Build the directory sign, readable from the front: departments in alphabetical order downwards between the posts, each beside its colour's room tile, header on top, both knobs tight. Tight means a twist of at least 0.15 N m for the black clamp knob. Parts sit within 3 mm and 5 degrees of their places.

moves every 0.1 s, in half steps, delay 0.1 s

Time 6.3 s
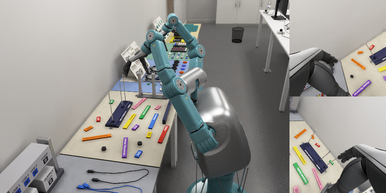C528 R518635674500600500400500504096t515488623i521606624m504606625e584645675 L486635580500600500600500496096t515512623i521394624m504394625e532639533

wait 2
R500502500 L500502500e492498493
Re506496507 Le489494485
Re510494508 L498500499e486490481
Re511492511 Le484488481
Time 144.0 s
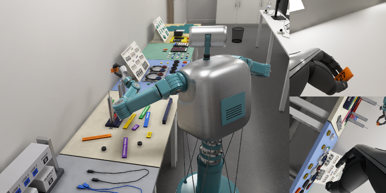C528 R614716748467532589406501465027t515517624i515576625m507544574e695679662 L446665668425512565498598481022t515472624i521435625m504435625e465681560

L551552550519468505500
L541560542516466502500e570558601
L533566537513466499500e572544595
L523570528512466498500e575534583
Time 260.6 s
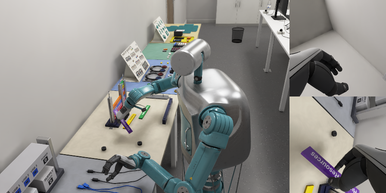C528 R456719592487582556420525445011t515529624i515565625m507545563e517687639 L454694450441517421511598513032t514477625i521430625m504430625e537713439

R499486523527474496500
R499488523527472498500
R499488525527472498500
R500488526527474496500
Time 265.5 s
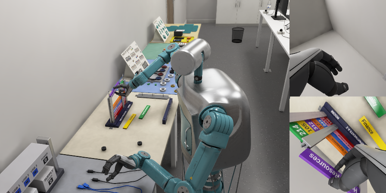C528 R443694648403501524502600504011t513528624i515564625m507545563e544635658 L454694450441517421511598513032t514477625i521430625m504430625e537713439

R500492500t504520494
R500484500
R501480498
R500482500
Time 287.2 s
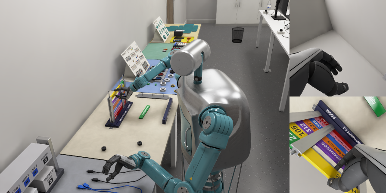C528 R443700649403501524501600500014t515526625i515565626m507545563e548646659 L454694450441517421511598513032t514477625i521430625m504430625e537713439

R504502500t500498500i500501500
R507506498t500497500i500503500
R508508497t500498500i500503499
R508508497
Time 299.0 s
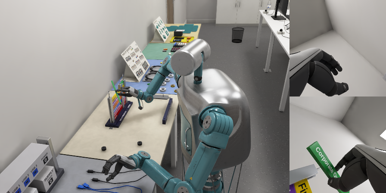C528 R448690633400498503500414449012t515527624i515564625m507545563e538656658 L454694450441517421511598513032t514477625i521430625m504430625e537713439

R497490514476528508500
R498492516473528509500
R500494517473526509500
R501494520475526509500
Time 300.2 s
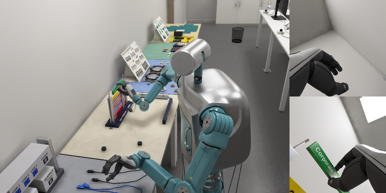C528 R448688647418499557501400500012t515527624i515564625m507545563e535672654 L454694450441517421511598513032t514477625i521430625m504430625e537713439

R481506505
hold
hold
hold
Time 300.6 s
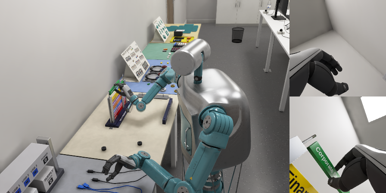C528 R443689649418499557501400499012t515528624i515564626m507545563e534674653 L454694450441517421511598513032t514477625i521430625m504430625e537713439

R501502498
R499504497
R499508497
R499508497
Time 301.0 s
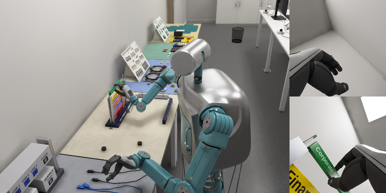C528 R443690648418499557501400500012t515528624i515564626m507545563e534675653 L454694450441517421511598513032t514477625i521430625m504430625e537713439

R499508497502500501500
R499508497
R500510500
R500510500
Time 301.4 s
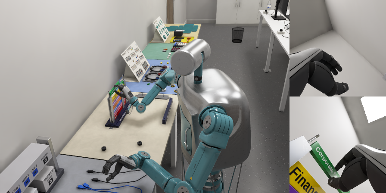C528 R443692648418498557501400499012t515528624i515564626m507545563e534677652 L454694450441517421511598513032t514477625i521430625m504430625e537713439

R500510500
R500510500
hold
hold
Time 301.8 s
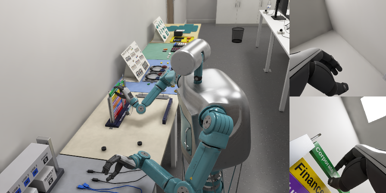C528 R443694648418498557501400499012t515528624i515564626m507545563e533678651 L454694450441517421511598513032t514477625i521430625m504430625e537713439

R500500500
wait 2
R500502500t501511497i502490497
R500504500t501500500i500499500
Rt500499500i500501500
Rt500499500i500501500
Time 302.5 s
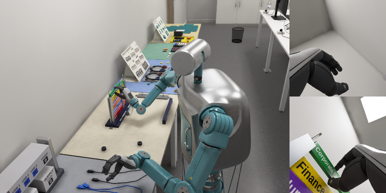C528 R443694648418498557501400499014t515526624i515565626m507545563e533679651 L454694450441517421511598513032t514477625i521430625m504430625e537713439

R504500500t500499500i500502500
R507502498t500498500i500503500
R508502497t500496500i500505500m500499504
R508502497i500503500m500499506
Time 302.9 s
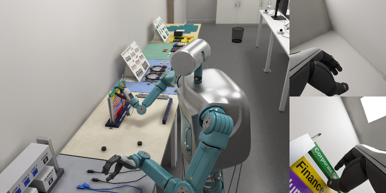C528 R444695648418498557501400499017t515524625i515568626m507545563e534679651 L454694450441517421511598513032t514477625i521430625m504430625e537713439

R510502497m500500506
R514502497t500497500m499500506
R528498494t500499500m499500502
R546496488t500501500m500500502
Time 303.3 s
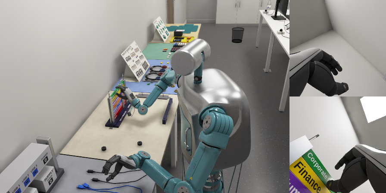C528 R447695647418498557501400499021t515521625i515570626m506544571e534678651 L454694450441517421511598513032t514477625i521430625m504430625e537713439

R557494486t500503500i500500499m500500502
R555496487
R533498492m500500502
Rm500500502
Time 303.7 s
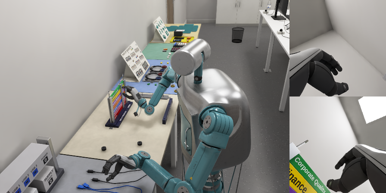C528 R458694644418499557501400499019t515523624i515570625m506544572e538673654 L454694450441517421511598513032t514477625i521430625m504430625e537713439

hold
hold
Rt500499500i500501501m500500501
Rt500492501i501510502m499500511
Rt500479502i501521502m498514535
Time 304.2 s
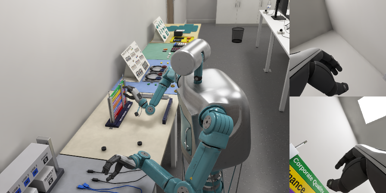C528 R458694644418498557501400499020t515523625i515572626m506543575e538673654 L454694450441517421511598513032t514477625i521430625m504430625e537713439

Rt500470500i503528499m498537547
Rt500473497i504522498m499558537
Ri505514497m500543516
Rm500526501
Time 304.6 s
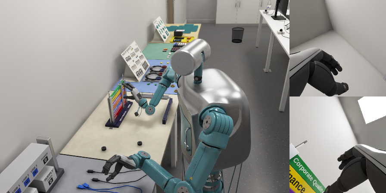C528 R458694644418498557501400499088t515492624i519602625m504588626e538673654 L454694450441517421511598513032t514477625i521430625m504430625e537713439

Rm500512499
hold
R489490500498500495500t500505501i500494501m500492500
R472474500493498486500t500511501i500488501m500488500
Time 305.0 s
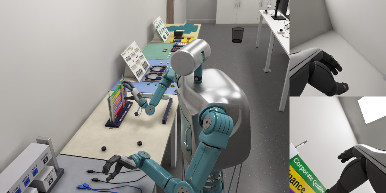C528 R458694644418499557501400499096t515488623i521606624m504605625e538673654 L454694450441517421511598513032t514477625i521430625m504430625e537713439

R458460503489496479500t500514501i500488501m500489500
R450452506486494471500t500513500i500489500m500489500
R457456511483492466500t500512500i500489500m500488500
R475466514484492464500t500513500i500489500m500488500
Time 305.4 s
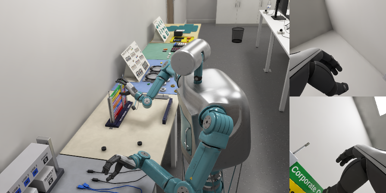C528 R449686645417518553483402507070t515504624i521590626m504589625e537663657 L454694450441517421511598513032t514477625i521430625m504430625e537713439

R493478517484492464500t500513500i500489500m500488500
R511490521484494464500t500511500i500489500m500493500e520390499
R527504524483494466500t500503500i500495500m500495500e521394489
R542514525483494466500t500502500i500496500m500496500e524392482
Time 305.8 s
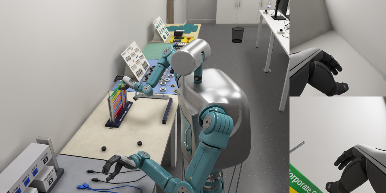C528 R449683648423546545457411517043t515518624i521576626m504576625e539640658 L454694450441517421511598513032t514477625i521430625m504430625e537713439

R557524525484494464500t500499500m500499500e526394474
R570528525484494464500t501507499i500493499m500497499
R580538525482494465500t501500500i500499500m500499500
R587546524483494466500t500506499i500496499m500497499
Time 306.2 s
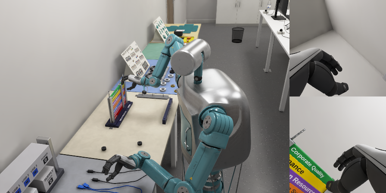C528 R462690653436569535435428524036t515521624i521571625m504573625e544618653 L454694450441517421511598513032t514477625i521430625m504430625e537713439

R591550521483494466500t500499500i500503500m500501500
R594552518485494466500i500502500m500501500
R596552514486494469500
R594554511486494471500
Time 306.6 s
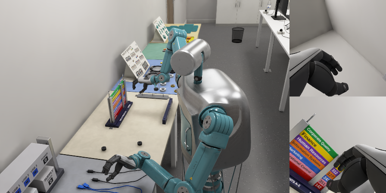C528 R483701657454586524419449527037t515521624i521572625m504573625e549607647 L454694450441517421511598513032t514477625i521430625m504430625e537713439

R593556509486494471500
R594556507488494471500
R594556503488494471500
R592558500488496471500
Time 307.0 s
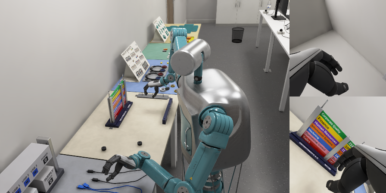C528 R503713658472595513409469528037t515521624i521573625m504573625e550605646 L454694450441517421511598513032t514477625i521430625m504430625e537713439

R593558498488496471500
R593560494488494471500
R584554490489496474500
R568546490491496479500
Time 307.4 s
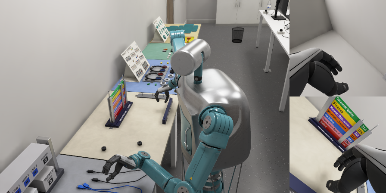C528 R524726657492600503404491526037t515521624i521573625m504573625e548609648 L454694450441517421511598513032t514477625i521430625m504430625e537713439

R545530494493498486500
R520514497497500492500
hold
hold
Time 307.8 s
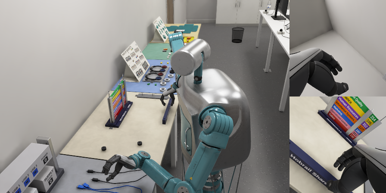C528 R533731656500600499403500525037t515521624i521573625m504573625e547614651 L454694450441517421511598513032t514477625i521430625m504430625e537713439

hold
hold
R498510499
R498524499500498500500
R497538501
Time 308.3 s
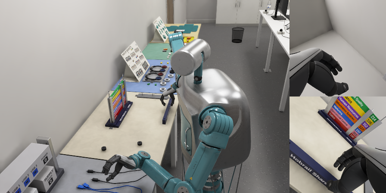C528 R532732656500600500403501525037t515521624i521573625m504573625e547614651 L454694450441517421511598513032t514477625i521430625m504430625e537713439

R499544504
R499540502502500501500
R500530500
R500516500
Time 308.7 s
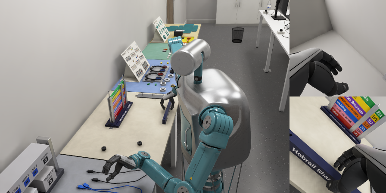C528 R532740656500600500403500524037t515521624i521573625m504573625e546623655 L454694450441517421511598513032t514477625i521430625m504430625e537713439

hold
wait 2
Rt500504500i500496500m500496500
hold
Ri500496500m500496500
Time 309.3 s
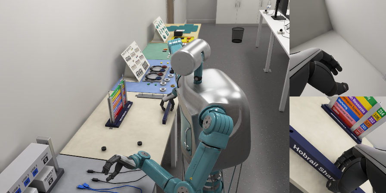C528 R532742656500600500403500524036t515521624i521572625m504572625e546625655 L454694450441517421511598513032t514477625i521430625m504430625e537713439

Rt500503500i500496500m500496500
Ri500496500m500496500
Rt499503500i500496500m500496500
Rt499503500i500496500m500496500
